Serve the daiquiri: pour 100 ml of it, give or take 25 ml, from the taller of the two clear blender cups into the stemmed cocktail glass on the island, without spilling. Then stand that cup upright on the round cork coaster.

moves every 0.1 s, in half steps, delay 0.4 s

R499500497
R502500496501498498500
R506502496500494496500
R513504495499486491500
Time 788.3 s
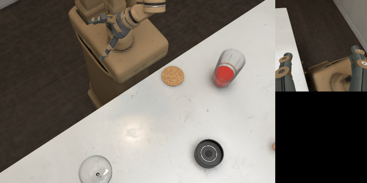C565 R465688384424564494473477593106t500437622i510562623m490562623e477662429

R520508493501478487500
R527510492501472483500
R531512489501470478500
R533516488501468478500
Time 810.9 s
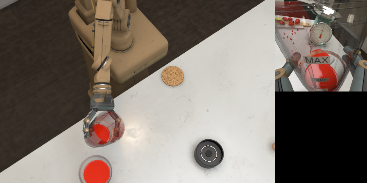C565 R472715315509527404408465482080t500453622i510548623m490548624e474666410

R566500535502462486500
R562502537504462486500
R561502539504462486500
R559504540503462488500
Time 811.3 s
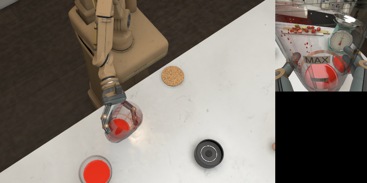C565 R486714321532525409411474462080t500453622i510548623m490548624e474665412

R556506541505462489500
R554506542505460489500
R552506546504460491500
R549508549505462493500
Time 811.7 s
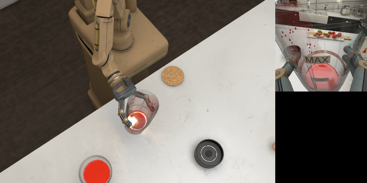C565 R500714330558522421423484439080t500453622i510548623m490548624e474665412

R546508550507462494500
R543510551505460493500
R541512552505460493500
R538512553506460496500
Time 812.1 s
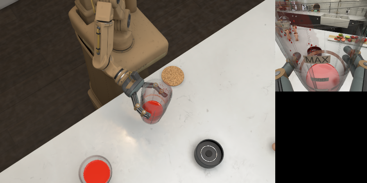C565 R512716340579519442442491419080t500454622i510548623m490548624e473666409

R536512554503460497500
R533514555503462497500
R530516556503462497500
R527518559503460499500
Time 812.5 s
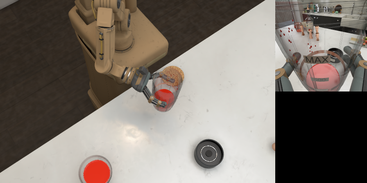C565 R523718354594517471471498404080t500454622i510548623m490548623e474668405

R522520560500460500500
R521524559500460500500
R518526560500460500500
R513530562500460500500
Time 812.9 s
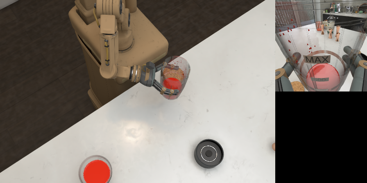C565 R530722368599516499499500400080t500454622i510548623m490548623e475670400

R510536563500460500500
R507544564500464500500
R503550560500468500500
R499550548500478500500
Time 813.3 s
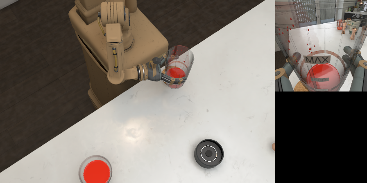C565 R534728382595516527528500404080t500454622i510548623m490548623e478674395

R498546530500488500500
R498536514
R498524506
hold
